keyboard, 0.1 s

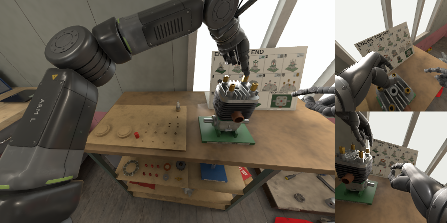R 358 231 232, -32 82 47, 30 -38 87, 0, tips 33 78 94, 29 110 121, 5 40 64, -10 38 59, -22 37 55. L 247 146 369, 44 87 -23, -46 0 -89, 15, tips 15 -26 124, 15 -68 125, 6 -43 74, -10 -40 66, -22 -39 59. Base. Head 25 30. Camera 410, -5 64 77, 100 8 0

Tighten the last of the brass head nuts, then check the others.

L> a1 s2 q1 l1
